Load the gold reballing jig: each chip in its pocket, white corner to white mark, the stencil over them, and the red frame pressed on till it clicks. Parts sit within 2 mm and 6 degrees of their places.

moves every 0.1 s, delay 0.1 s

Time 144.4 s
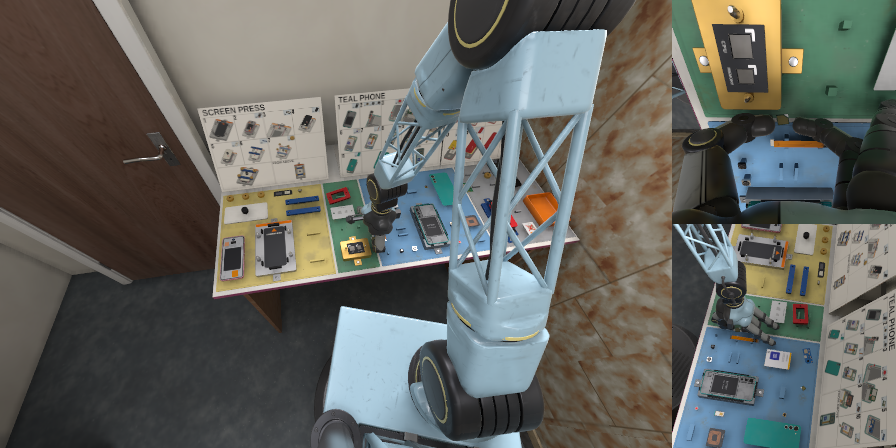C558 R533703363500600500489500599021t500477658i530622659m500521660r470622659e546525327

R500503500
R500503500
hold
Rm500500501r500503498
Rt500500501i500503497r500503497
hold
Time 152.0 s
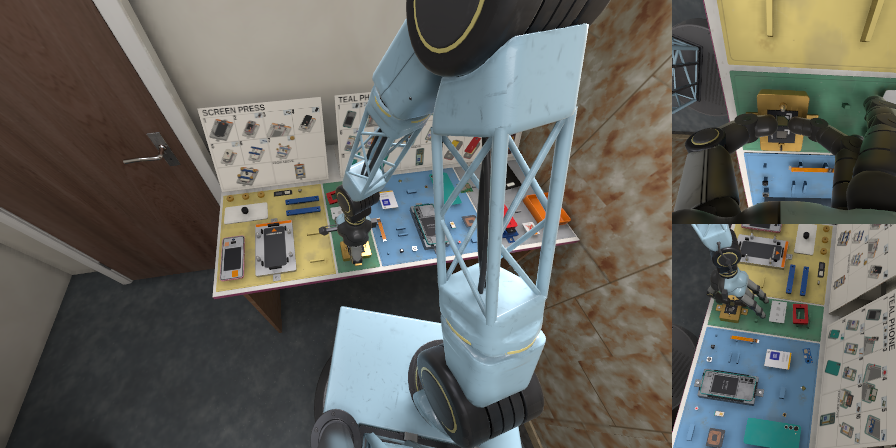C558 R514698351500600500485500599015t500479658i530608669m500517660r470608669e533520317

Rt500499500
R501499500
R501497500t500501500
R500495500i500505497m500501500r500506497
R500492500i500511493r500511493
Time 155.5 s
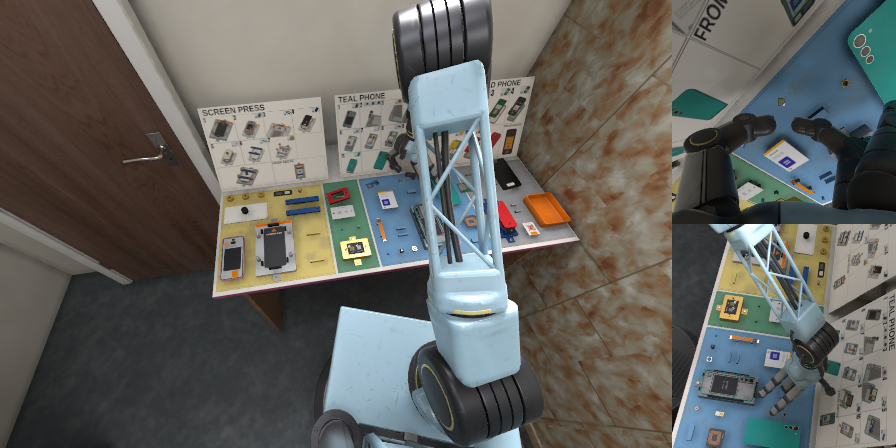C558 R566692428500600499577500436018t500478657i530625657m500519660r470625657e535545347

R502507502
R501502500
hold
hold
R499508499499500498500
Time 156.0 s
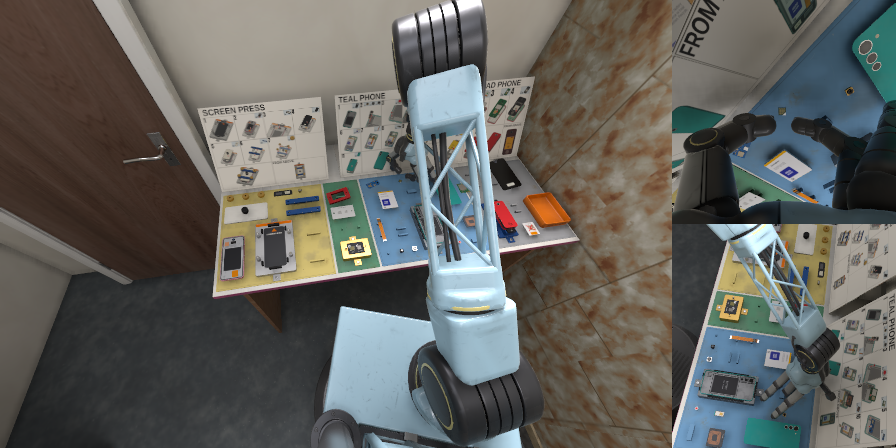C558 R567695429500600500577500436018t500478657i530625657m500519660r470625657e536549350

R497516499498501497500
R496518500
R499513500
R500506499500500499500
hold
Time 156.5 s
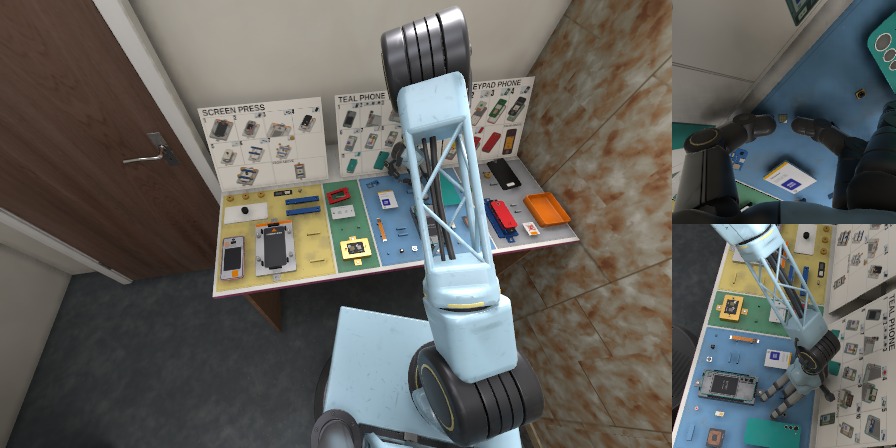C558 R566702429503600498576497435018t500478657i530625657m500519660r470625657e533553353

R499500500
hold
hold
hold
R500501500
R501503500500500501500
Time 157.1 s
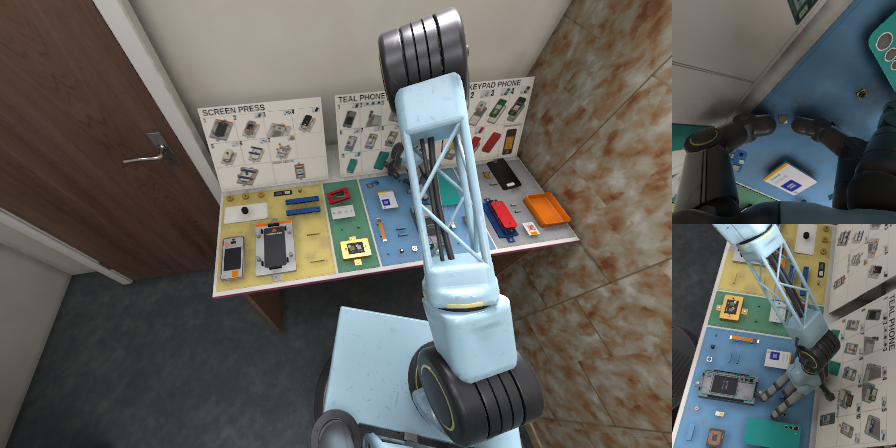C558 R566702429503600498576496435018t500478657i530625657m500519660r470625657e532554353

R501504500
R501504500
R500503499t500500501
hold
hold
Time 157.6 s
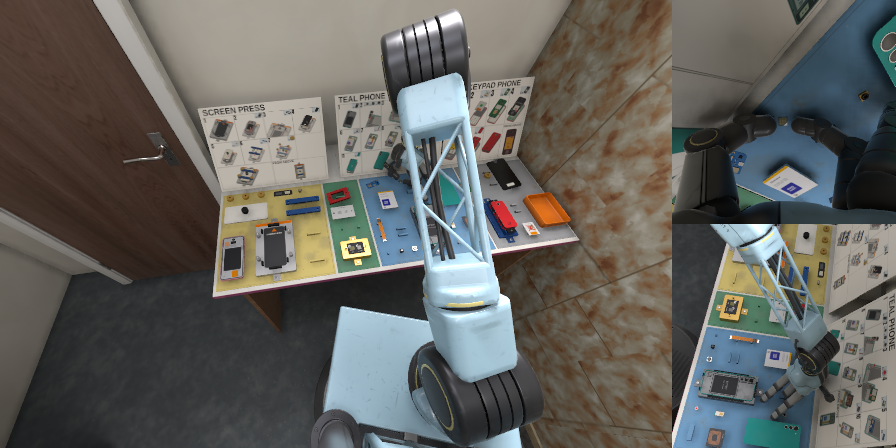C558 R566703429502600498576497435017t500479657i530625657m500519660r470625657e533554354

Rm500501500
Rt500499502
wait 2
Rt500502501m500497500
Rt500504501m500495500
hold
R501503499t500504501m500495500
Rm500495500
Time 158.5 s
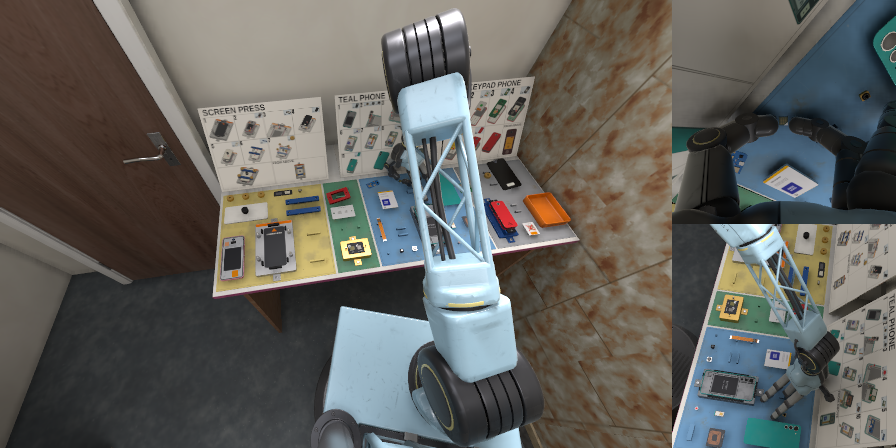C558 R566703429502600498576497435011t500481657i530625657m500516660r470625657e534554354

Rt500503501m500495500
Rt500503500m500495500
Rt500504500m500495500
Rt500499500m500499499
Rt500501499i500496503m500497498r500498502
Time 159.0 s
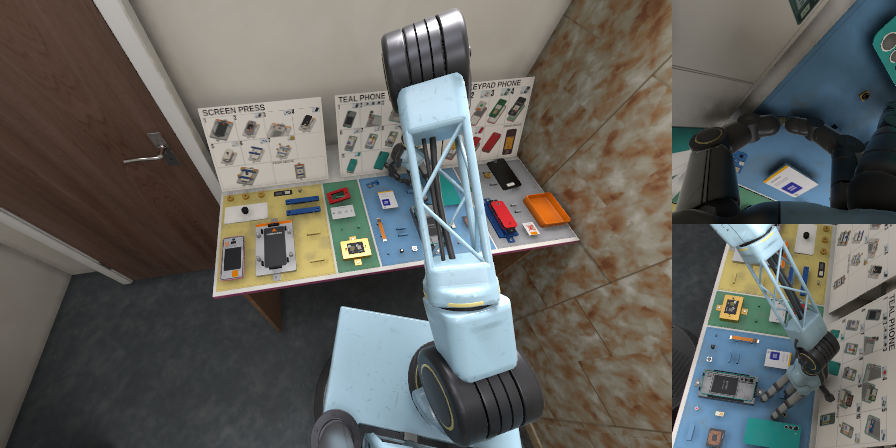C558 R566703429502600498576497435005t500483658i530625657m500511661r470625657e533554354

R501503499i500493506r500495504
Ri500493506m500496498r500493506
Rt500502500i500492506r500494505
Ri500493505r500493505
Ri500494504
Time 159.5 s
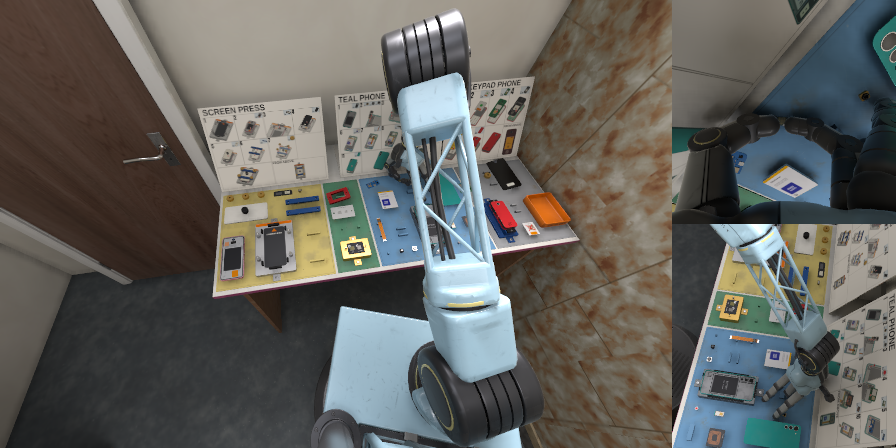C558 R566703429502600498576497435005t500482657i530616664m500511660r470618663e533554354

R500500500i500493505r500496503
R500500500i500493505r500494504
R500499500
R500498500500500500500
R500495500t500503499m500497499r500496503
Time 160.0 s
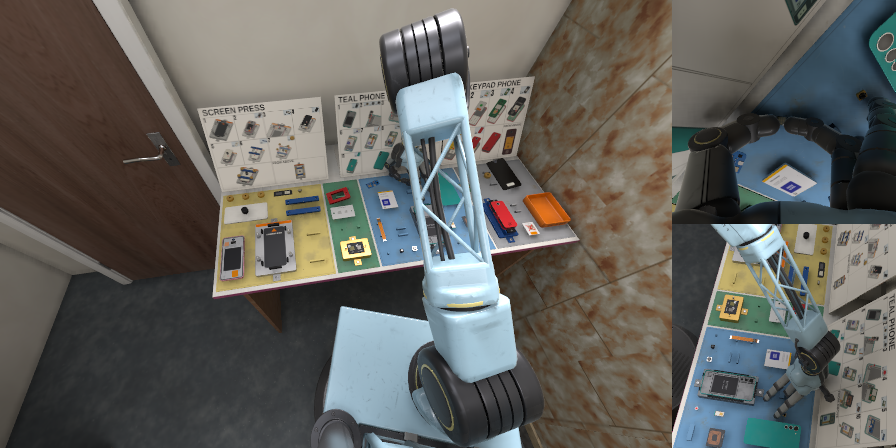C558 R566703429503600498576496435005t500482658i530612667m500510660r470611667e533554353

R500493500
R500490499
R500487500
R500489500r500501499
R500495500
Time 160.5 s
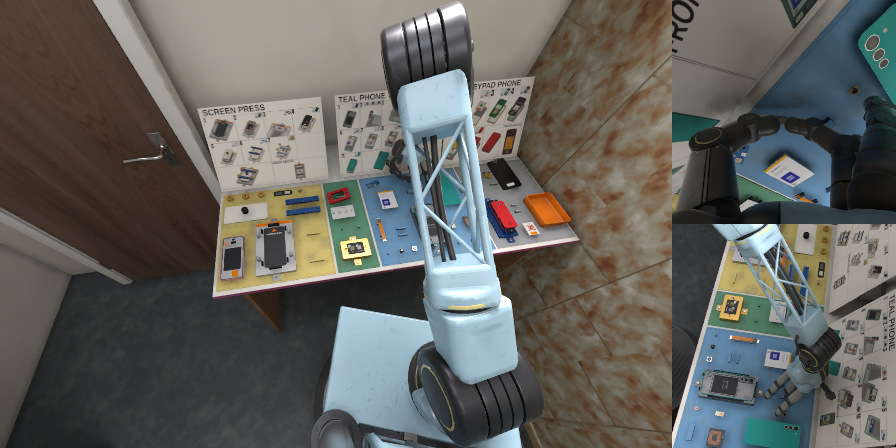C558 R566698429503600498576496435005t500483658i530609669m500511660r470608670e533551351

hold
Rr500499500
hold
R499494498
R496484496
R490476490500493500500
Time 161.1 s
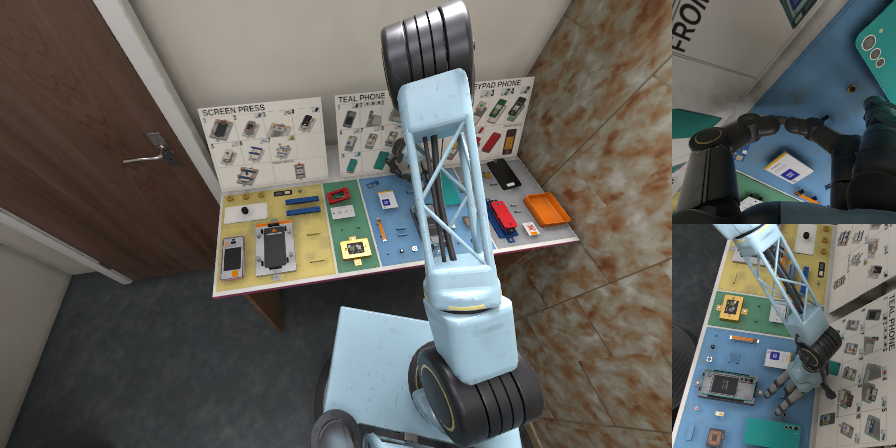C558 R566697428503600498576496435005t500483658i530609669m500511660r470608669e532550350

R483474482499481500500
R476479476499472500500
R472487472499468500500
R471494470499466500500
R470498470499466500500
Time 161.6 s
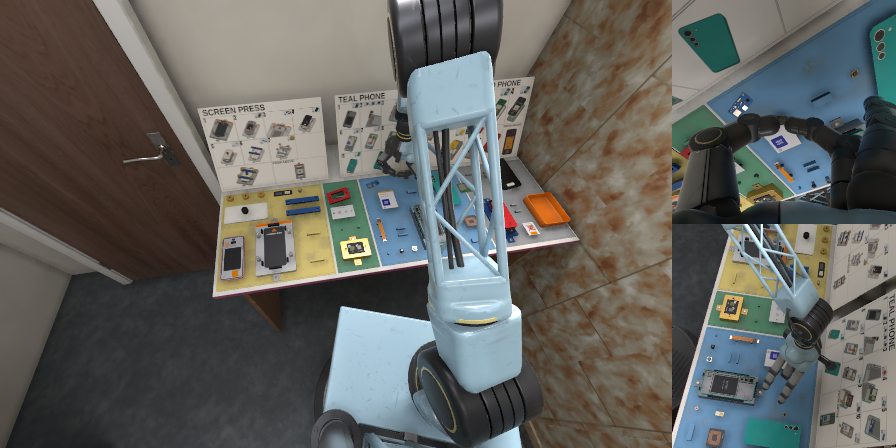C558 R556686419503600498594496466005t500483658i530609669m500511660r470608669e531537339

R469499469499466500500
R469500469499466500500
R470500470499467501500
R470499470499467501500
R470499469499467500500
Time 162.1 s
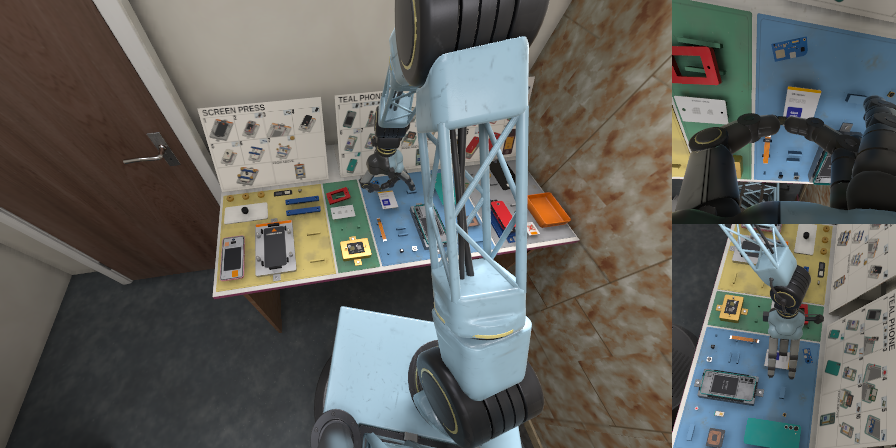C558 R538685401504600500593496536005t500483658i530608669m500511660r470608669e532526326

R470499469499466500500
R470500470499466501500
R470500470498467501500
R470500469498467501500
R470500469499466501500
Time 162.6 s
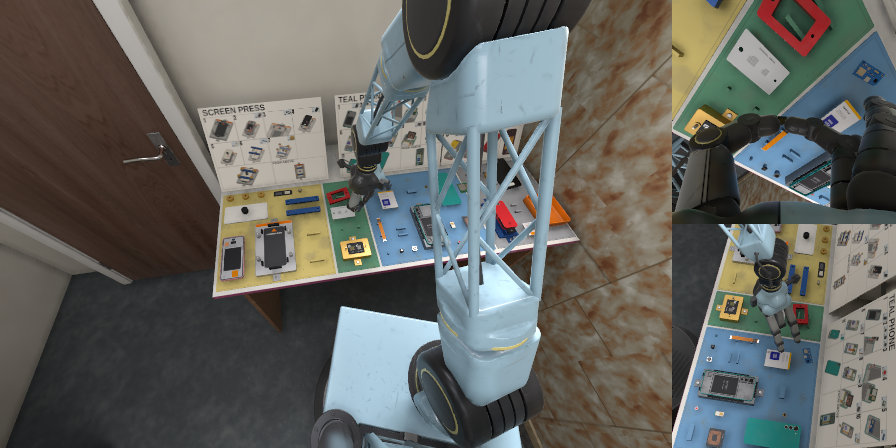C558 R523685386504600501559497581005t500483658i530608669m500511660r470608669e531522320

R470500470499466501500
R470499470499467501500
R470500470498467501500
R470501470498466501500
R471505470498466501500
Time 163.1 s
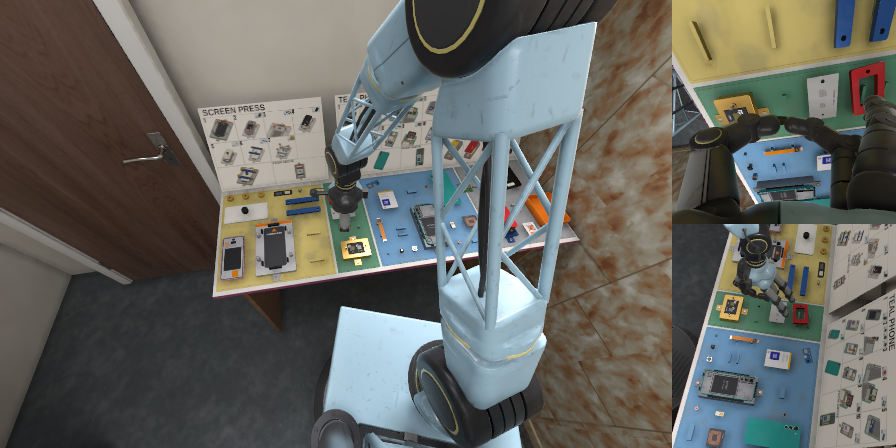C558 R506685370502600501499499600005t500483658i530608669m500511660r470608669e532518314

R472511471499467501500
R476519476499473501500
R482525482499483501500
R489526489499492501500
R494522493
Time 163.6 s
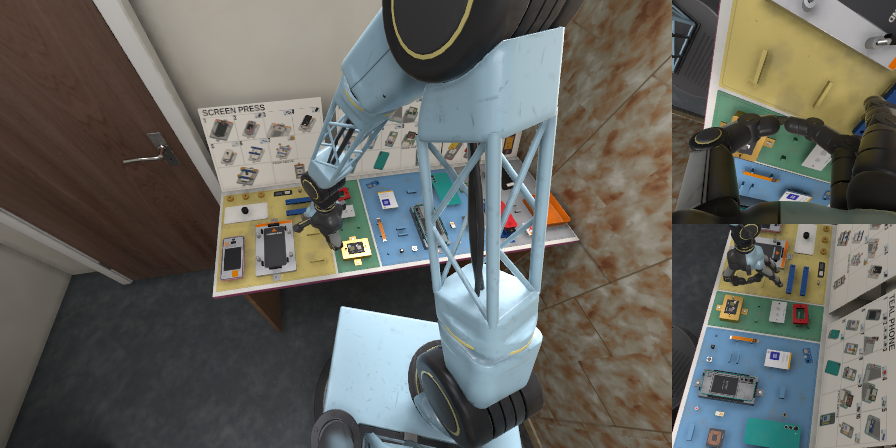C558 R493693357501600500448500586005t500483658i530608669m500511660r470608669e527521317

R498515496
R499507498
hold
R500499500
hold
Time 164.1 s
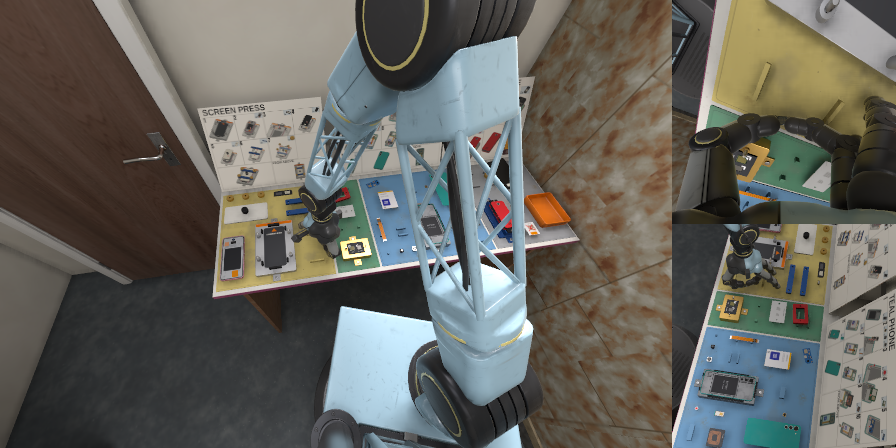C558 R491700354500600500447500585005t500483658i530608669m500511660r470608669e523525321

hold
R500500500
R500502500
R501505500500499500500
R501506500
R500505500
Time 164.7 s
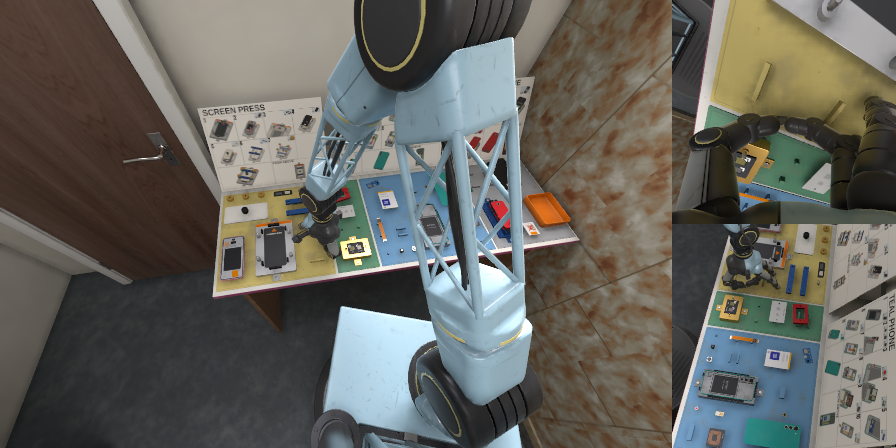C558 R491701355500600500446500584005t500483658i530609669m500511660r470608669e522526322

R500504500
R500505499
R500500500500500500500
hold
hold
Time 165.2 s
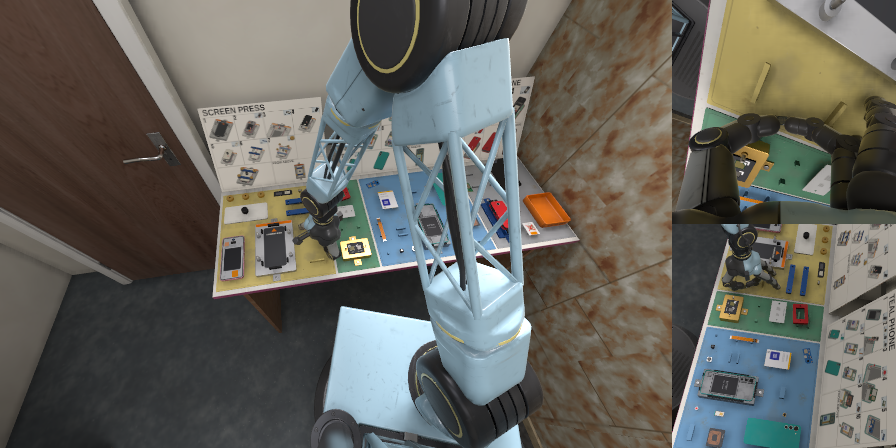C558 R491702355499600502446498584005t500483658i530609669m500511660r470608669e522526322

hold
hold
hold
R500501500
R501503500i500500499m500497499r500501500
R501504500t500502499i500502499m500498499r500502499
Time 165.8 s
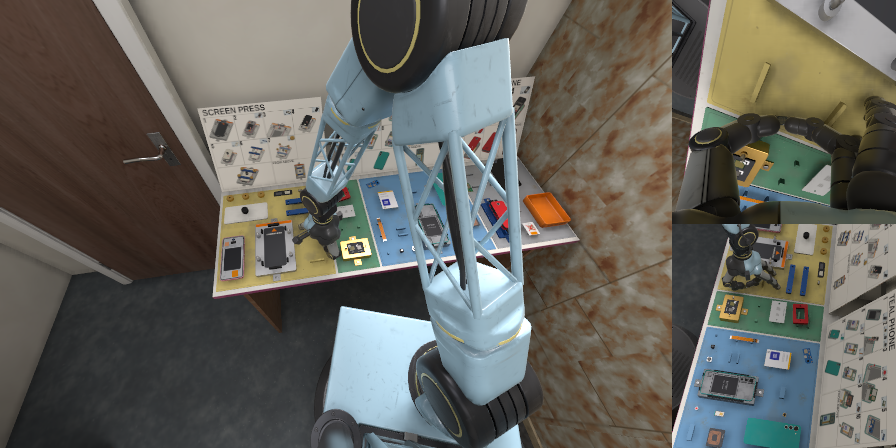C558 R491702355499600501446499584005t500483658i530609669m500511660r470608669e522526322

R500504500i500503498r500503498
R500504500t500501499i500503498r500504497
R500504500498500499500i500503497r500504497
Ri500504497r500505497
hold
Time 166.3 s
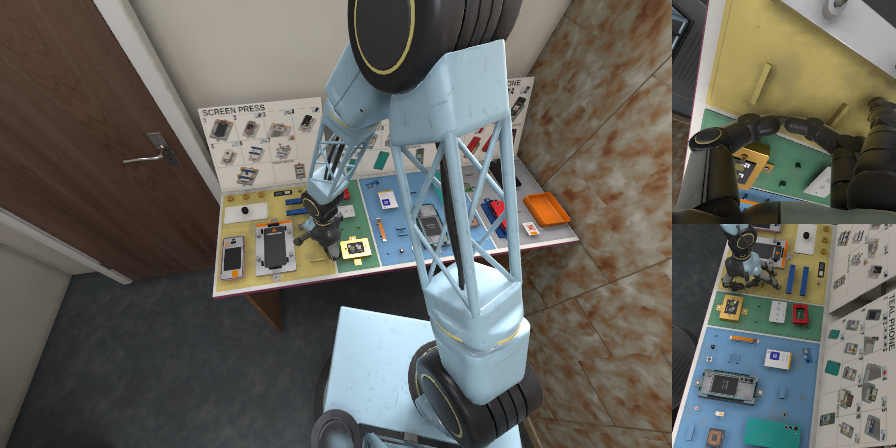C558 R491703354499600502446498584005t500483658i530612666m500511661r470612666e521526322

Ri500503498r500503498
Ri500502499
Rm500499499
Rt500501500i500499500
R500499500t500499500i500499500m500501500
R500495500i500499501
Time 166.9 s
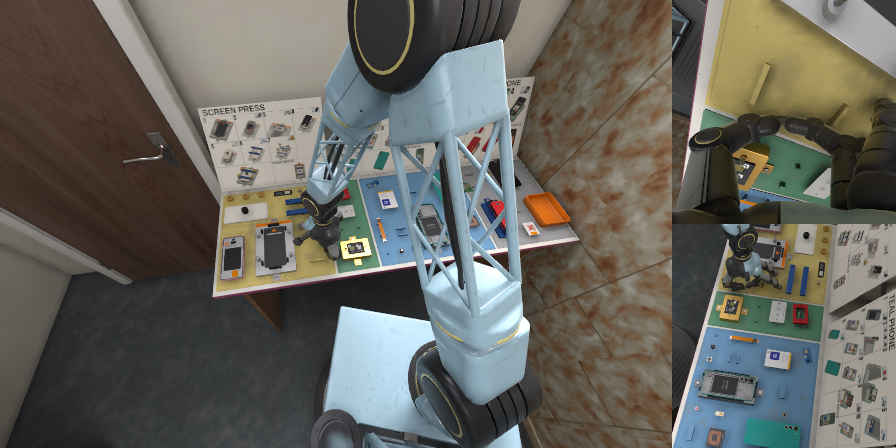C558 R491703354499600501446499584005t500483658i530616664m500511661r470615664e521527323

R500491500t500498500m500502500
R500487500t500497500i500502499m500505500r500502499
R500486500500503500500t500494500i500505496m500508500r500506496
R500490500500514500500t500495500i500507494r500507495
R501495500499526499500t500497500i500506495r500505495
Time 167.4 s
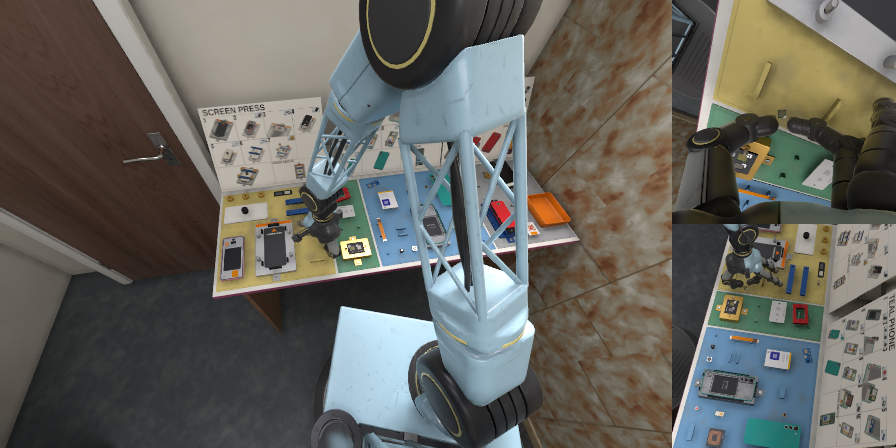C558 R491698354499600500448499585012t500480658i530617663m500515661r470618662e524524319

R500498500499533499500t500500499i500504496r500503497
R500498499500534500500t500501500i500503498r500503497
R500498499500534500500m500500499
R501498500500533499500
R500498500500533499500r500505496
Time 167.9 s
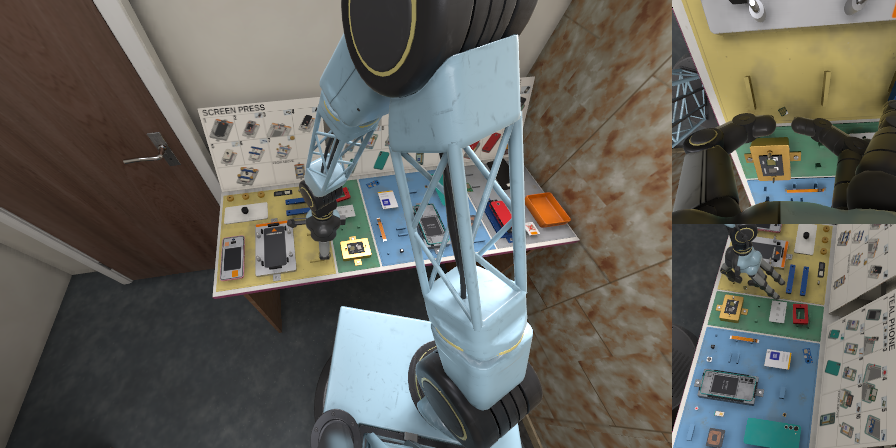C558 R491696354500600500503500600018t500478658i530625657m500519661r470621661e519522315

R500498499500533499500
R501498499500533500500
R500498500500533500500r500501499
R500498500500533499500
R500498499500531499500
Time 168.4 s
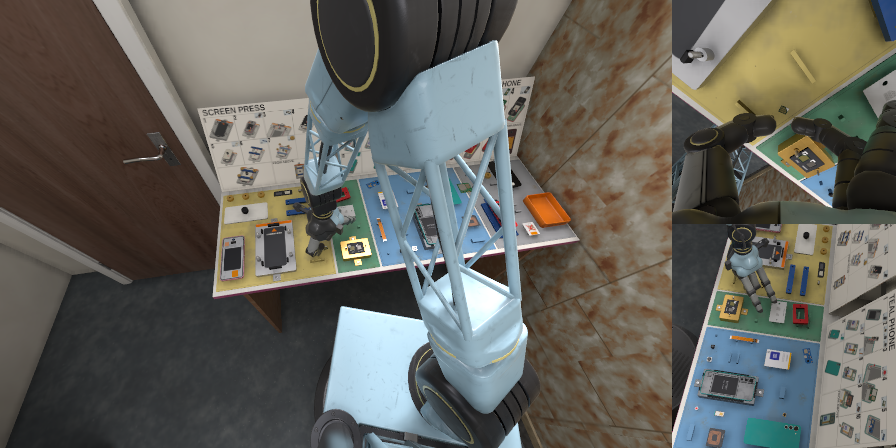C558 R491695354500600499561501579018t500478658i530625657m500519660r470625657e512522310

R501499499500519499500
R501500500
R500500500500500500500
R500500500
R501501500
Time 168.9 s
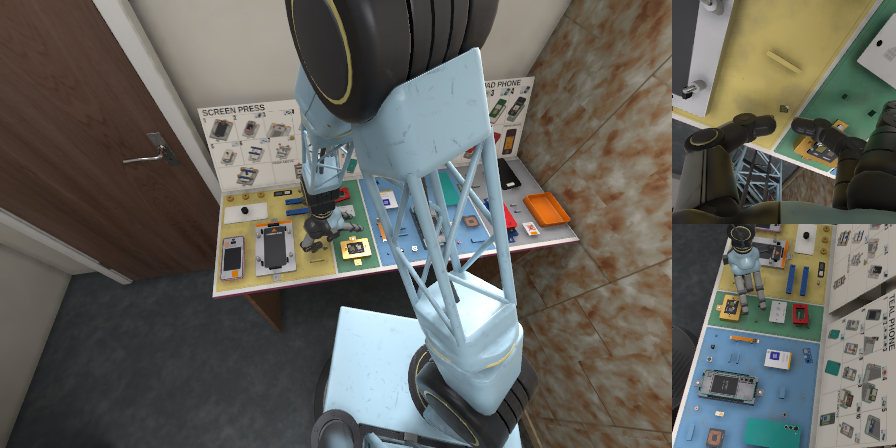C558 R491695354501600499582500557018t500478658i530625657m500519660r470625657e509522307

R501509500501498501500
R500517501501496501500
R501518501
R500514500
R500507499
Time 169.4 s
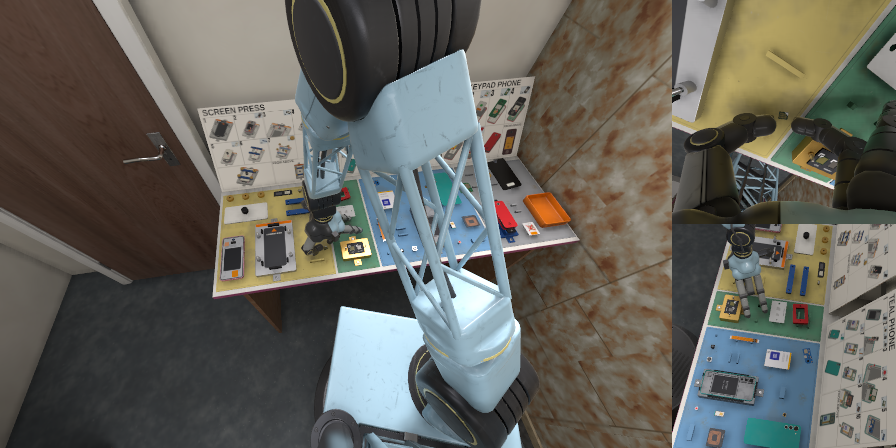C558 R492700354500600500580500560018t500478658i530625657m500519660r470625657e508525312

hold
hold
hold
R501502500
R501504500
R501504500
